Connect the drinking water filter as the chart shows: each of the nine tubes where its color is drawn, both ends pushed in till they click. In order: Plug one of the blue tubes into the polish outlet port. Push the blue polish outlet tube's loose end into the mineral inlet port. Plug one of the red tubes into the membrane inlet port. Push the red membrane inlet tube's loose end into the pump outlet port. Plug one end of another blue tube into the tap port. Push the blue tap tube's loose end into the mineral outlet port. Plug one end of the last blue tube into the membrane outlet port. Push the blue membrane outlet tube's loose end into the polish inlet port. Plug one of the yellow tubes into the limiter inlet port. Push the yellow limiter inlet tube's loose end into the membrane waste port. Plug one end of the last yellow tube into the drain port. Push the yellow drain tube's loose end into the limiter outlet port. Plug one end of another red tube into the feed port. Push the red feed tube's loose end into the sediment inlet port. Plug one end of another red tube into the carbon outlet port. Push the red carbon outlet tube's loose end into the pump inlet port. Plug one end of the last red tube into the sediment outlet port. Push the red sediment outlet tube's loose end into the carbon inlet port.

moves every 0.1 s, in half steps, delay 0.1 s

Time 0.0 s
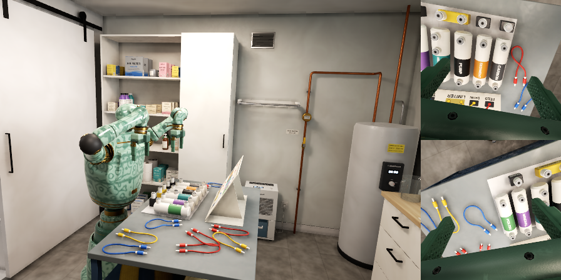C510 R413584591500600500530500595110e373557538 L452586665500600499531501595110e449538737

hold
L508506506497502499500
L524516511494506500460
L546530519487508500460
R499498503 L565546528482508502460
L578556534481506500460
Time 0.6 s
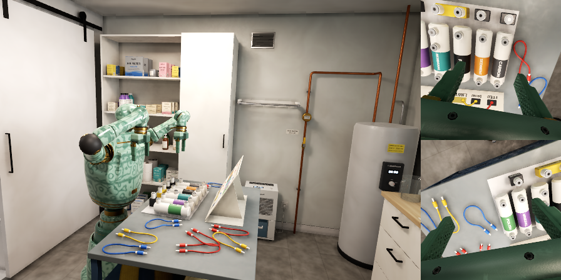C510 R413584591500600501530499595110e373557538 L459591667500600493535507594056e452543741

L580558534480504498488
L582558533482502495500
L582558533483500493500
L584558534486500488500
L584558534487500485500
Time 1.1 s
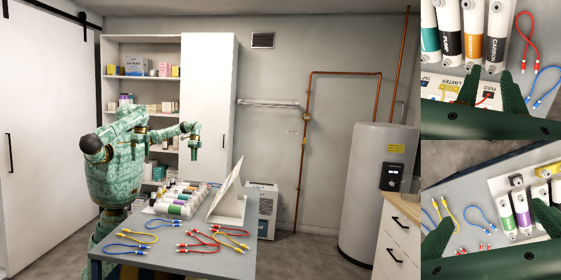C510 R413584591500600501530499595110e373557538 L483608677504597475538521590029e456566758

L584558534491500484500
L587556536492500482500
L589556535495500478500
L587556538497500478500
L588554540499500477500
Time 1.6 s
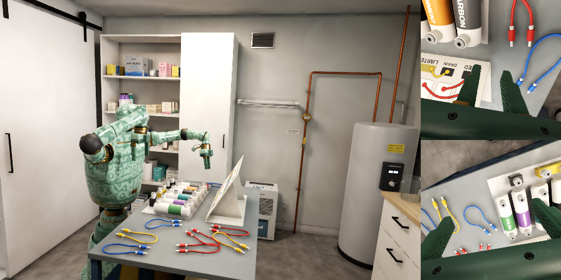C510 R413584591500600501530500595110e373557538 L507624687519593470542520588029e455579763

L588552541500500475500
L588548541504500474500
L587546544506500473500
L578542541507500477500
L565536534506502479500
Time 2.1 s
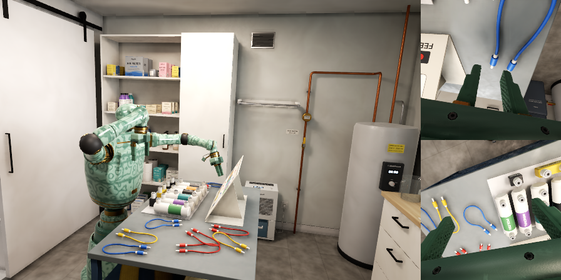C510 R413584591500600501530500595110e373557538 L528636697536589472545509589029e455586763

L545526524505502484500
L528520514507502487500
L513512507
L504504501
L502498499499500498500
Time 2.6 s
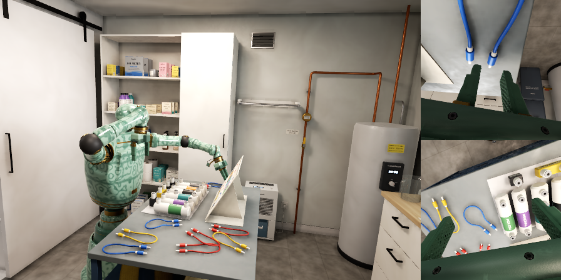C510 R413584591500600501530500595110e373557538 L536642702545586476547500588029e456591761

hold
hold
L501504497
L509514495500498500500
L517526493
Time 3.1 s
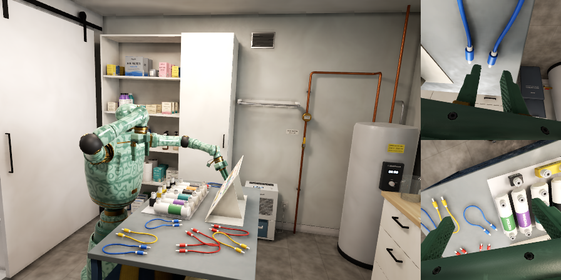C510 R413584591500600500530500595110e373557538 L537643701545586476547500588029e456591761

L520534492501496502500
L517534493
L510530497
L504524499e502504493
L502522499
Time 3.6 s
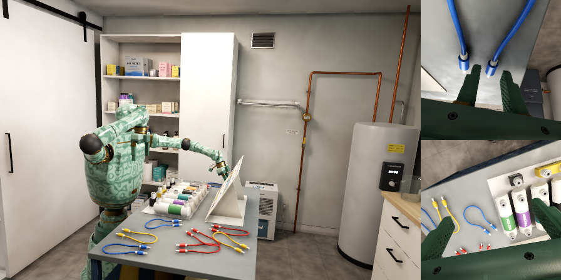C510 R413584591500600500530500595110e373557538 L541652700545586477545500589029e459595755

L501518497
L500514500
L500506500
hold
hold
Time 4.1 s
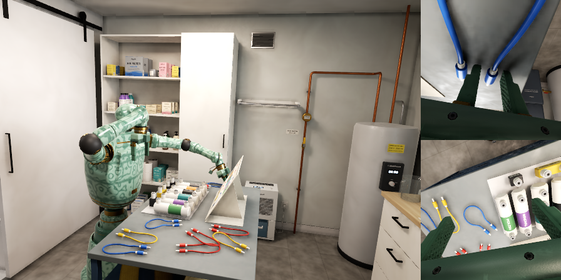C510 R413584591500600501530500595110e373557538 L542655699545586477545500589029e459596754

hold
L499504503500500500471
hold
hold
L500504500
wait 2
L492486502503502501500
L485470505506506500500
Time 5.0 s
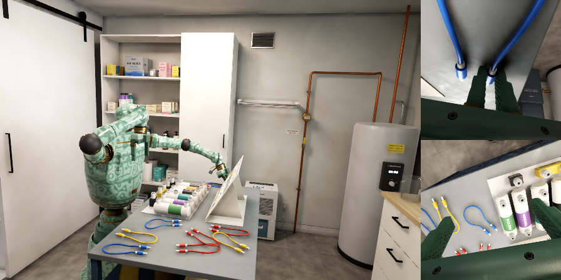C510 R413584591500600501530500595110e373557538 L542655699545586477545500589013e459596754

L478462505514516498500
L474468504522526495500
L474472504524530497500
L476474503525532499500
L474474504525532499500
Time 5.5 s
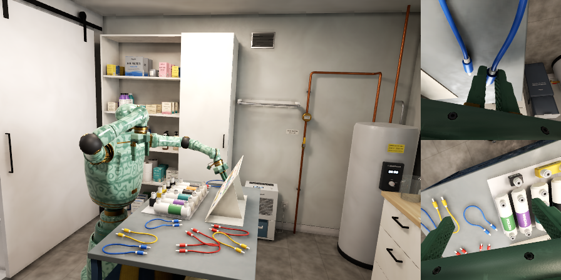C510 R413584591500600501530500595110e373557538 L536647701544588483561485577013e457591758

L473474502525532499500
L473474500525532499500
L474474498525532499500
L474474498523530499500
L474472498523532501500
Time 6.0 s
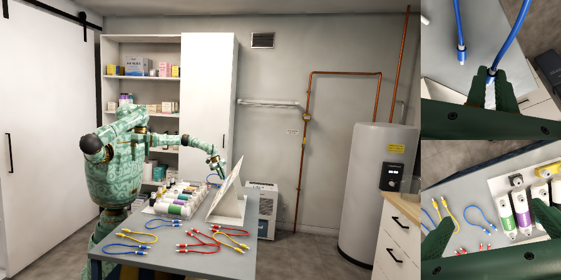C510 R413584591500600501530500595110e373557538 L529641701542590490579470554013e457587760

L474472496523534501500
L475472493521534502500
L476474491521532502500
L476474489521534502500e505476490
L476474489521534502500
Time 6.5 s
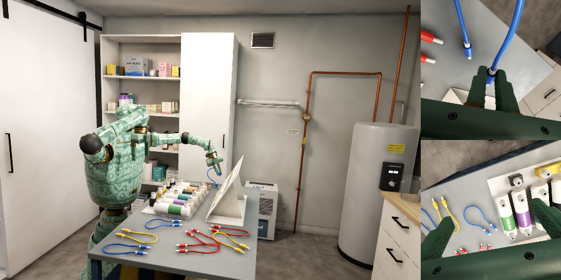C510 R413584591500600500530500595110e373557538 L523634700540592496590462521013e457583759

L477472486520534502500
L476472484518534503500
L478472482518536503500
L479474479518536503500
L478474477518536503500
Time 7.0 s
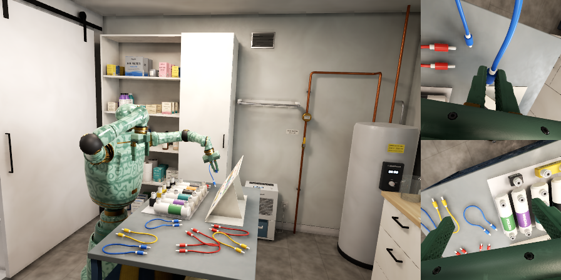C510 R413584591500600500530500595110e373557538 L517627696538593500591463484013e458578757

L478474476516536503500
L478474476514536504500
L478474471513538502500
L479474467513538500500
L480476464511538501500
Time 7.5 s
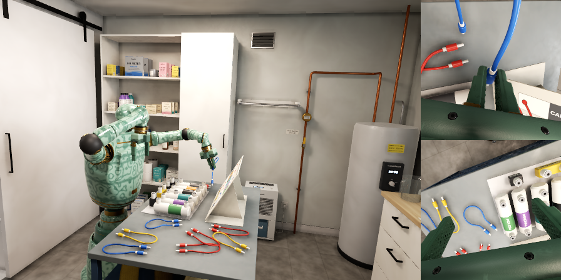C510 R413584591500600500530500595110e374557538 L510619688536593501579470446013e460574752

L480478462509538501500
L479478460509538501500
L481478458508538500500
L480480456506538498500
L481482452506540498500
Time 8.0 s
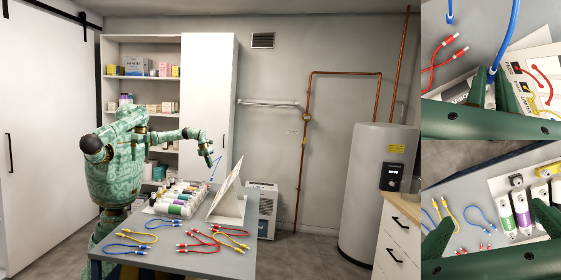C510 R413584591500600500530500595110e374557538 L506614679535593497558476422013e461573748

L480484450503540497500
L481484445503540497500
L480484443501540496500
L480488441500540494500
L481490439498540492500
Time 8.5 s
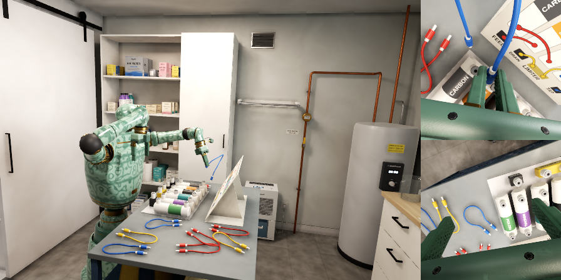C510 R413584591500600500530500595110e374557538 L500610663535593486521478405013e464573739

L482490436497538490500
L482492435496538489500
L479494433494538487500
L479496431494538487500
L480498429493536485500
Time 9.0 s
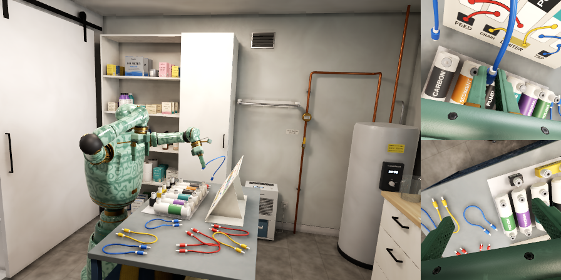C510 R413584591500600500530500595110e374557538 L496608648536589473488475404013e465577732

L481500424493536483500
L481502424492536482500
L481502424492534480500
L478506423491534478500
L477508421491532478500
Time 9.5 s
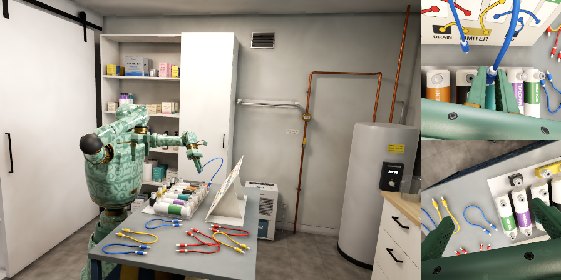C510 R413584591500600500530500595110e374557538 L491609628538582456454475415013e466584722

L477510419488532476500
L479514421488530476500
L479516421490530474500
L477518419489528472500
L477520419489526470500
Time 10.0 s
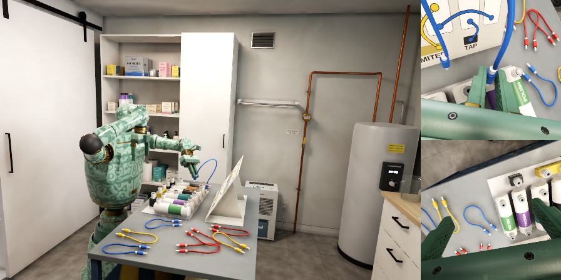C510 R413584591500600500530500595110e374557538 L485612607539569439427482434013e465593711

L476524424489526470500
L477526426489524470500
L479528433490518476500
L483530445493512483500
L488530462495506491500
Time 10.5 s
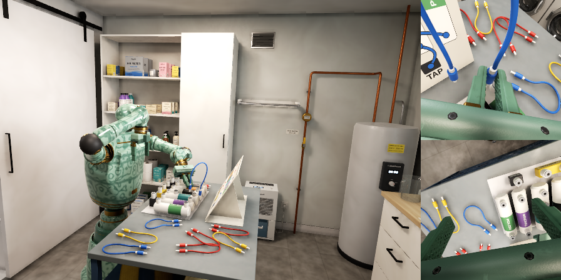C510 R413584591500600500530500595110e374557538 L479619585539552424412498453013e460603697

L491524478
L495514491
hold
hold
hold
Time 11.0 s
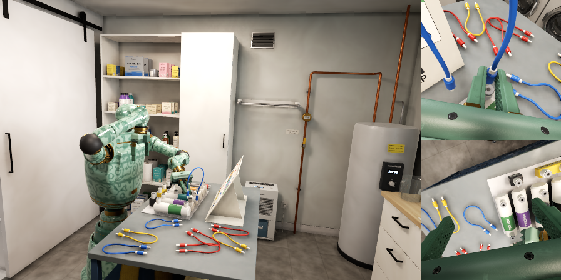C510 R413584591500600501530500595110e373557538 L477624581539550423411500455013e458605695

hold
hold
L501496502
hold
hold
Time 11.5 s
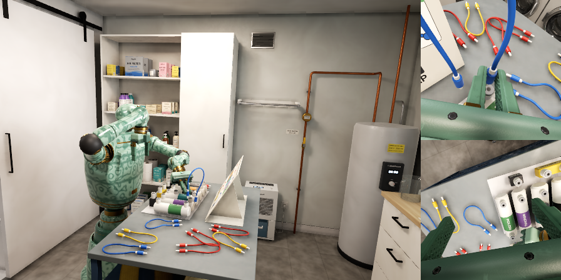C510 R413584591500600501530500595110e373557538 L478623581539550423411500454013e458605695

hold
hold
hold
hold
hold
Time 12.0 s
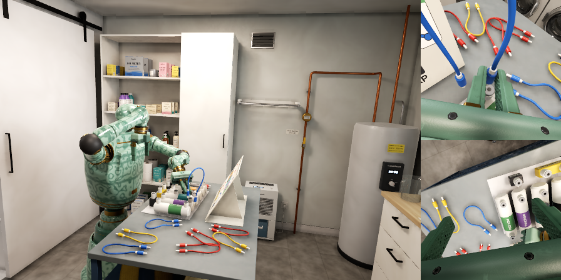C510 R413584591500600501530500595110e373557538 L478623581539550423411500454013e458605695

L494508500501500497500
L489516499
L489520499499500498500
L491518499
L497516497
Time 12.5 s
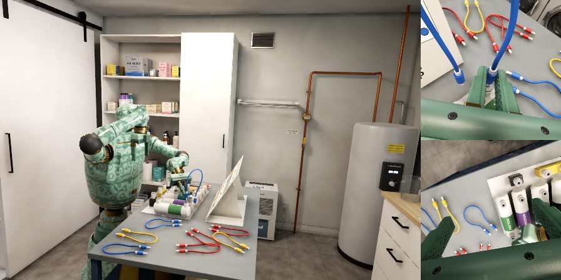C510 R413584591500600501530500595110e373557538 L476627581540550423411501454013e458607695

L499514496
L499512498
L500512500
hold
hold
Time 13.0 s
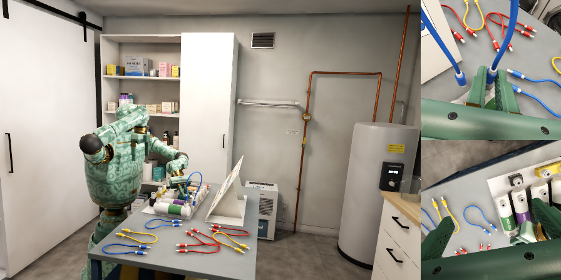C510 R413584591500600500530500595110e373557538 L476630580540549423411501454013e457609695

hold
L498514501
L498522501
L498524501
L498528501
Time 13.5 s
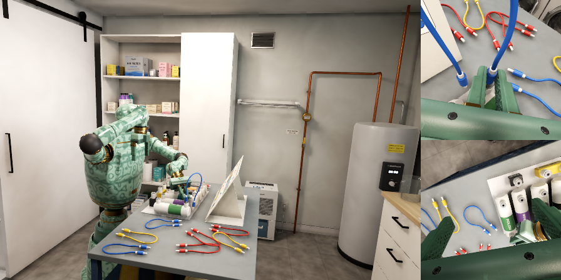C510 R413584592500600500530500595110e373557538 L476631580541548423411502454013e456610695

L498528501
L498518501
L498510501
L498504501
L498502501
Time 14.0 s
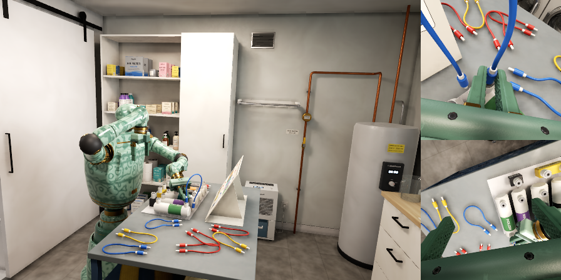C510 R413584591500600501530500595110e373557538 L476632580541548422411501454013e456611695

hold
hold
L498500501502500499512
hold
hold
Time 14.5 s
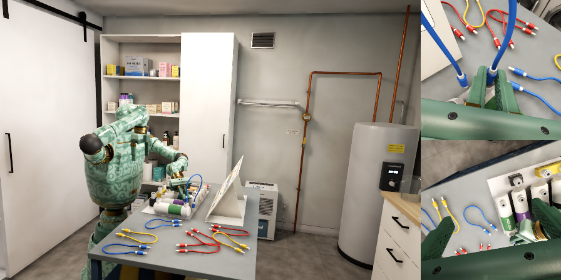C510 R413584591500600501530500595110e373557538 L476632580540549423411502454025e456610695

hold
L494494508501502502500
L486484523500504506500
L493484538502510512500
L511496547506516519500
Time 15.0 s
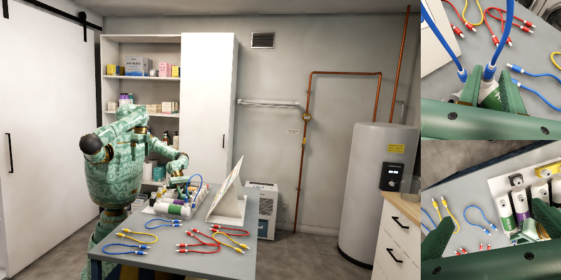C510 R413584591500600501530499595110e373557538 L474630584536552422410498457025e458609699

L532510540510520524500
R500500500 L546522526512518524500
L547526510510514520500
L533522498509512516500
L515514495507508510500
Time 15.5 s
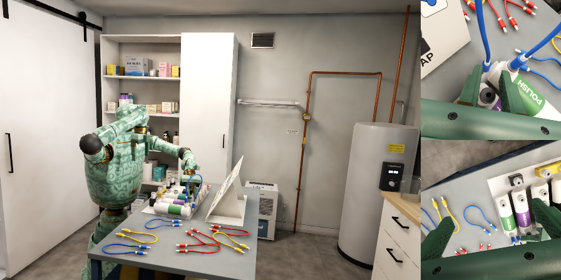C510 R413584591500600501530500595110e373557538 L484635590515562423406485469025e462602704

hold
L500500500
hold
hold
L502504493499500498500
L504510486
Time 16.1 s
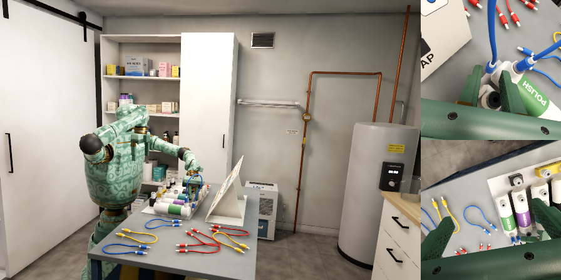C510 R413584591500600501530500595110e373557538 L485636589512565425406483471025e461602700

L504510486499502498500
L501508489
L500504494
L500504494
L500504494
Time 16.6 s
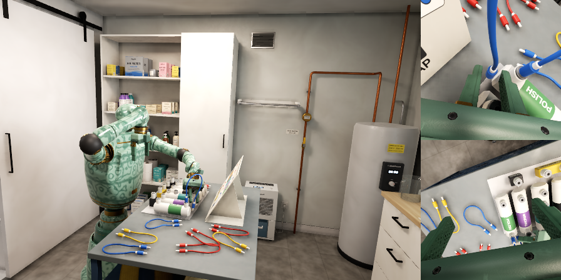C510 R413584591500600501530500595110e373557538 L486639586511564424405484472025e460603698

L500504494
L501504496
L501504496
L500504494
L500504494
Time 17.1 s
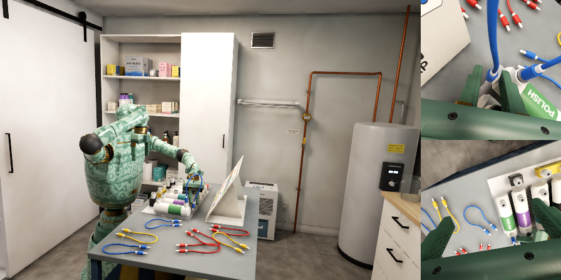C510 R413584591500600501530500595110e373557538 L486640584511564424405484472025e458604695

hold
hold
L499498503500500500475
hold
hold
